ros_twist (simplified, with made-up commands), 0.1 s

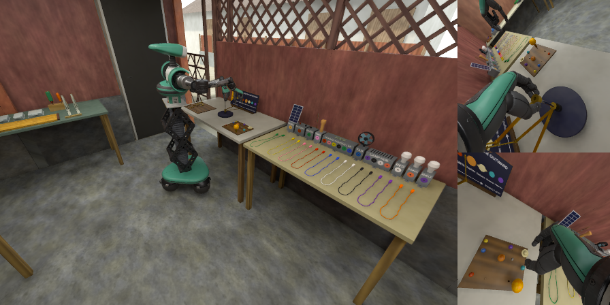R 500 -316 1071, 0 0 -100, 100 2 0, 20, tips 15 22 125, 15 72 125, 6 43 74, -10 40 66, -21 39 60. L 528 63 977, 2 -5 -100, 6 100 -5, 15, tips 15 -33 124, 24 -62 125, 7 -63 125, -10 -42 56, -22 -42 51. Base. Camera -320 -1976 1659, 34 78 -53, 92 -40 -1

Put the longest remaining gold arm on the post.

right_twist: {linear: {x: 0.000, y: 0.000, z: 0.000}, angular: {x: 0.00, y: 0.00, z: 0.00}}
right_gripper: {position: 0.020}
right_thumb: {thumb_x: 0.000, thumb_y: 0.000, thumb_z: 0.000}
right_index: {index_x: 0.000, index_y: 0.000, index_z: 0.000}
right_middle: {middle_x: 0.000, middle_y: 0.000, middle_z: 0.000}
right_ring: {ring_x: 0.000, ring_y: 0.000, ring_z: 0.000}
right_little: {little_x: 0.000, little_y: 0.000, little_z: 0.000}
left_twist: {linear: {x: -0.004, y: -0.002, z: -0.024}, angular: {x: 0.00, y: 0.00, z: 0.00}}
left_gripper: {position: 0.000}
left_thumb: {thumb_x: 0.000, thumb_y: 0.000, thumb_z: 0.000}
left_index: {index_x: 0.000, index_y: 0.000, index_z: 0.000}
left_middle: {middle_x: 0.000, middle_y: 0.000, middle_z: 0.000}
left_ring: {ring_x: 0.000, ring_y: 0.000, ring_z: 0.000}
left_little: {little_x: 0.000, little_y: 0.000, little_z: 0.000}
cmd_vel: {linear: {x: 0.000, y: 0.000}, angular: {z: 0.00}}
